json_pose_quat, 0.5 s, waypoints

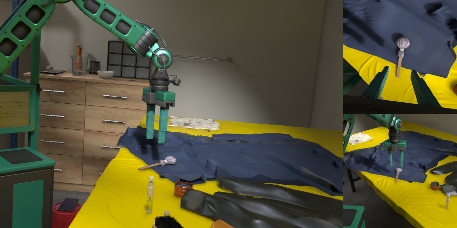R 499 497 860, 0 0 -100, 100 -6 0, 58. Camera 1672 -498 1220, -73 66 -17, 66 75 8
{"arm": {"position": [0.499, 0.497, 0.860], "rotation": [0.001, 0.729, 0.684, -0.001], "gripper": 0.058}}

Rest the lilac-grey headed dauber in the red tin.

{"arm": {"position": [0.497, 0.500, 0.769], "gripper": 0.040}}
